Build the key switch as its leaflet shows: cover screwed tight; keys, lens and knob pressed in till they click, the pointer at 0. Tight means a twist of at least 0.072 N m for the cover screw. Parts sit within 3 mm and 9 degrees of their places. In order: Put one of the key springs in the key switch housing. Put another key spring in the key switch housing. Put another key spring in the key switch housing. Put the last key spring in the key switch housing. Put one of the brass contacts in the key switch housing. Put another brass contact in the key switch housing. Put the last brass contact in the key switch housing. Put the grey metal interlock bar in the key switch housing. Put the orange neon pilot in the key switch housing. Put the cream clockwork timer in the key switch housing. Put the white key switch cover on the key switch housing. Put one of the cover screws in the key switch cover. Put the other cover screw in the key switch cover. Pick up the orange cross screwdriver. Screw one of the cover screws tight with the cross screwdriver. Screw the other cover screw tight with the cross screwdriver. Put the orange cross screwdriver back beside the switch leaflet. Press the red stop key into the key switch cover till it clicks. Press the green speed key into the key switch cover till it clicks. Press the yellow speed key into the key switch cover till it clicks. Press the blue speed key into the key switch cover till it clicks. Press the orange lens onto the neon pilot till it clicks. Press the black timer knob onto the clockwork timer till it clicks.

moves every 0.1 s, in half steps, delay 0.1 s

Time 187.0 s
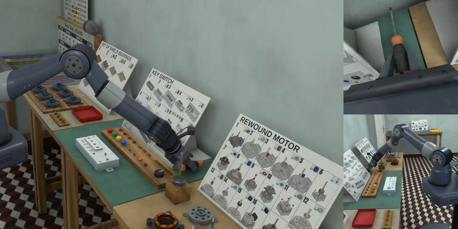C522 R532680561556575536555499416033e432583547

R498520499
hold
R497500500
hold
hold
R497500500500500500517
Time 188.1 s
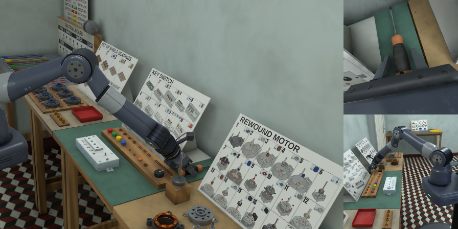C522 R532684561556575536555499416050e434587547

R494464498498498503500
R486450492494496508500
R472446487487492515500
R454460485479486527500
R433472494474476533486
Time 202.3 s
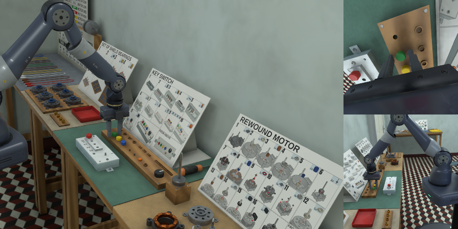C522 R454679615501600500584499555036e406556588

hold
R498500499
hold
hold
hold
R498492499
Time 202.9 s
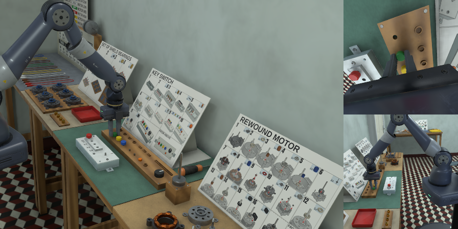C522 R454679615501600500584499555021e406556588

R498482499
R500460497
R500434497
R493420490
R480426476
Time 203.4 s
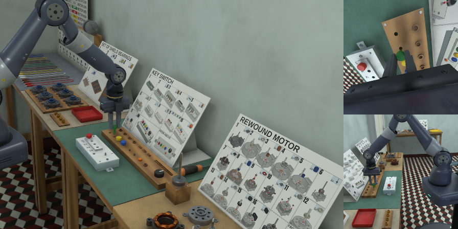C522 R454668615501600500584499555021e402551586

R462446453
R446472434
R439490424
R437498423
R451510438
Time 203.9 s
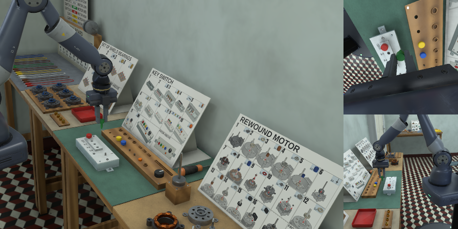C522 R441659599501600501584499555021e388540575

R467528460
R483536478
R493534493
R498524499
hold
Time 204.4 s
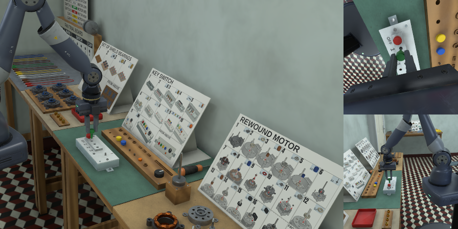C522 R434666592500600500584500555021e388539572

hold
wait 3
R498502499
R498506499
R500508500
R500510500
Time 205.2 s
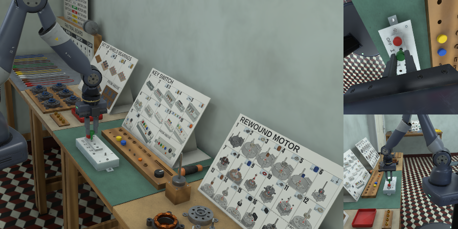C522 R434668592501600500584499555021e389540573

R500510500
R500510497
R500508497
R500508500
R500510500
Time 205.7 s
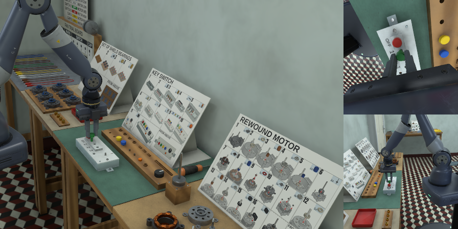C522 R435670592501600500584499555021e391541574

R498512499
R498510499
R498510499
R498510499
R500508500
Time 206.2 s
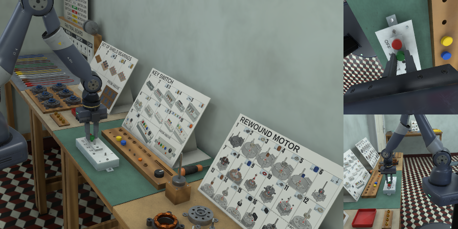C522 R435673592501600500584499555021e393542575

R500508500
R500512500
R498512499
R498510499
R498506499
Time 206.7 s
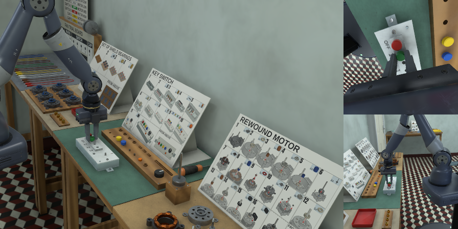C522 R435674592501600500584499555021e394543575

R498502499
R498496499
hold
hold
R498496499500500500511
hold
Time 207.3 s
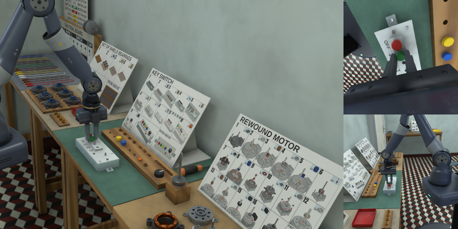C522 R435674592501600500584499555021e394543575

hold
hold
R500494500
R500486500
R504476501500500500504
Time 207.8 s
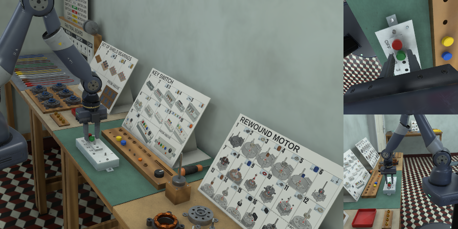C522 R434673592501600500584499555032e393542575

R514468508
R530468516
R552482530
R570496540
R578502546
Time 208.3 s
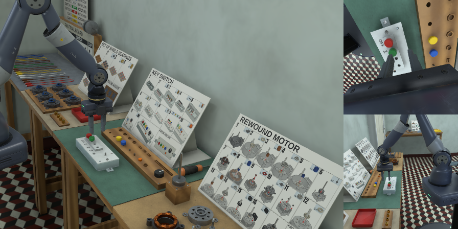C522 R441666595501600500584499555036e392542575

R575508543
R559524535500500500500
R538534522
R517532510
R503522502
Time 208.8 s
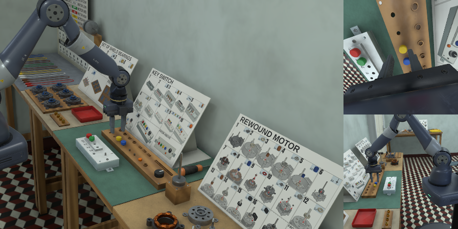C522 R459671606500600500584500555036e405552581

R500508500
hold
hold
R498508499
R498518499
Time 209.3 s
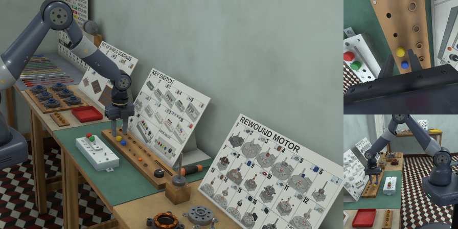C522 R460674606500600500584500555036e406554582

R498522499
R498520499
R498512499
hold
hold
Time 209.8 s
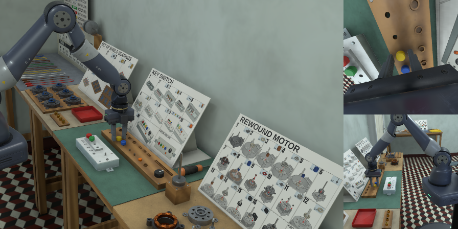C522 R459679606500600500584500555036e409556583

R498498499500500500464
hold
hold
hold
hold
hold
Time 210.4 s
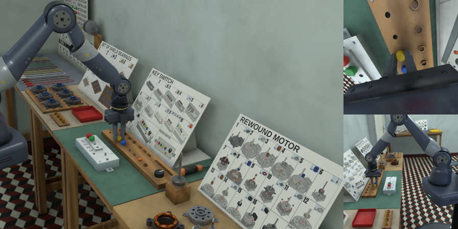C522 R459679606500600500584500555021e409556583

R500492500
R500482500
R498460499
R500434497
R491422491
R478428479
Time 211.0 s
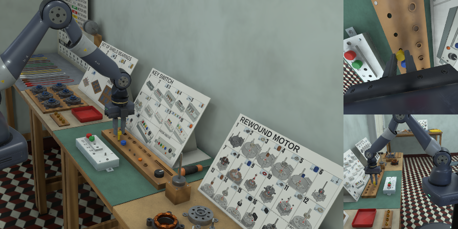C522 R460670606501600500584500555021e404552581

R459448461
R440472440
R431490431
R431496431
R445510446
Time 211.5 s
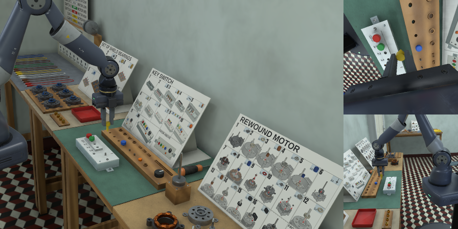C522 R447659594501600500584499555021e391540572

R462528463
R481538482
R493534493
R498522499
R500508500
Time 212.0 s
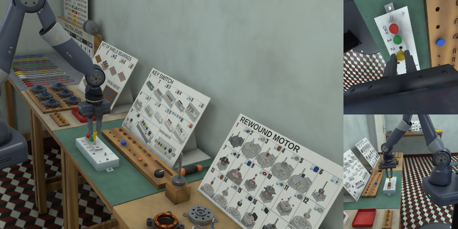C522 R438666586500600500584500555021e390539570

hold
hold
R500502500
R500504500
R500508500
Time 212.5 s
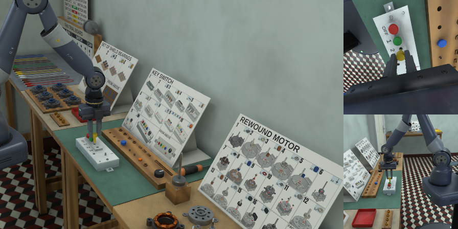C522 R438667586500600500584500555021e391540570

R500508500
R500508500
R500510500
R498510499
R498510499
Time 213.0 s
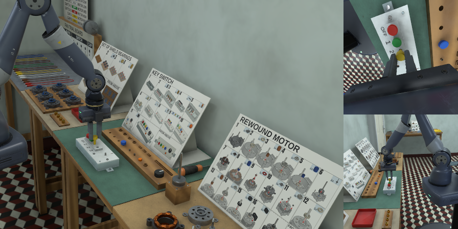C522 R439670586500600500584500555021e393541571

R498508499
R500508500
R500508500
R500510500
R498510499
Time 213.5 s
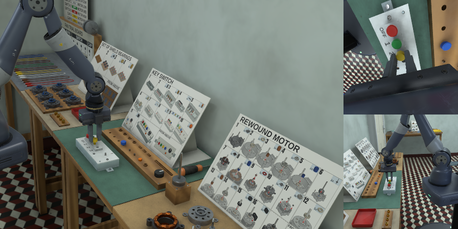C522 R439672586500600500584500555021e395542571

R498510499
R498508499
R500510500
R500512500
hold
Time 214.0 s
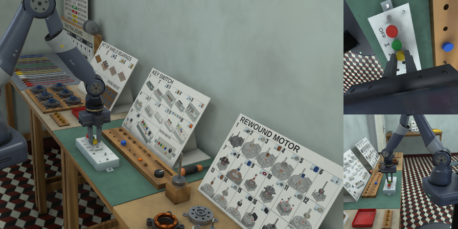C522 R438674586500600500584500555021e396543572

R498508499
R498504499
R498498499
R498496499
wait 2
R498498499
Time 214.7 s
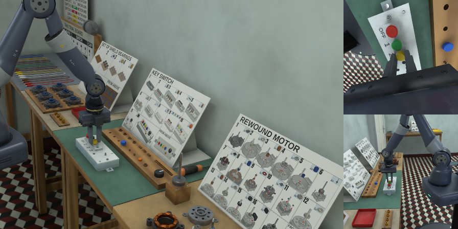C522 R438674586500600500584500555021e396543572

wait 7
R498500499500500500511
hold
hold
R500498500
R500496500
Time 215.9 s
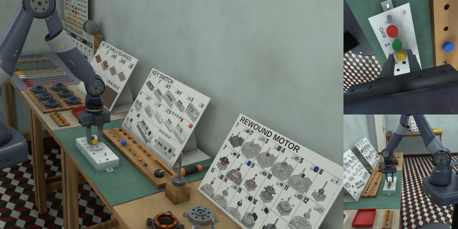C522 R438674586500600500584500555032e396543572

R500486500
R503476500500500500504
R512468504
R526466511
R550478523
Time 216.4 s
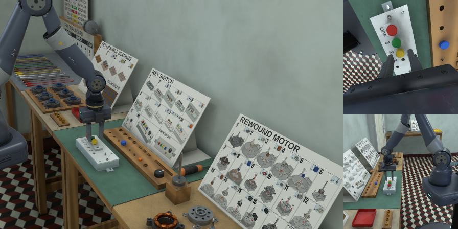C522 R440669586500600500584500555036e393541571

R571494531
R583502535
R582504536
R567518530
R547532521
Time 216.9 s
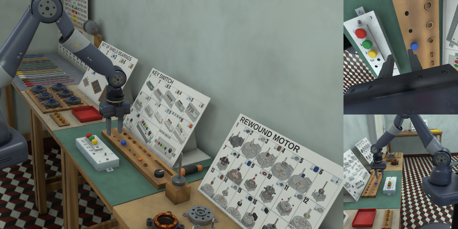C522 R458667594500600500584500555036e402548575

R525532510
R509524504
R502512501
R498504499501500498500
hold
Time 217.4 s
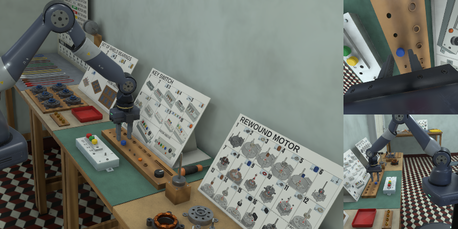C522 R465674597500600500584500555036e409555578

hold
R498508499
R498518499
R498522499
R500518500
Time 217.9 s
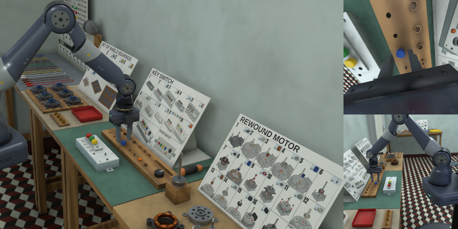C522 R465676597500600500584500555036e410556578

R500510500
hold
hold
R498498499500500500464
hold
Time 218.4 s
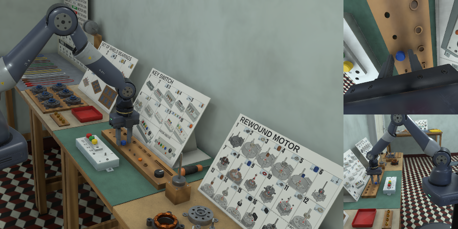C522 R465679597500600500584500555036e412557578

hold
hold
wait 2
R498498499
R498488499
R498474499
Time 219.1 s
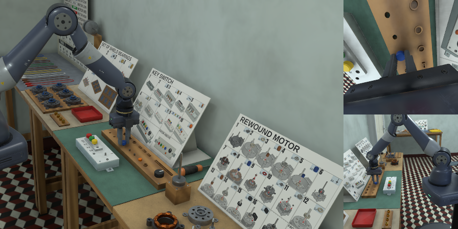C522 R465679597500600500584500555021e412557578

R498450499
R495430497
R479426485
R462432470
R442454454
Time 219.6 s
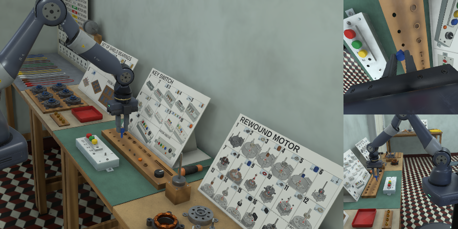C522 R462663595501600500584499555021e404549575

R427478443
R425494444
R434504451
R454520465
R473534479
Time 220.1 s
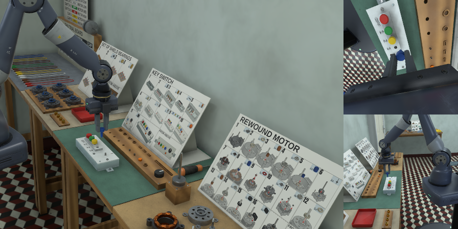C522 R444660582501600501584499555021e389539567

R488536489
R495528497
R500514500
hold
R500500500
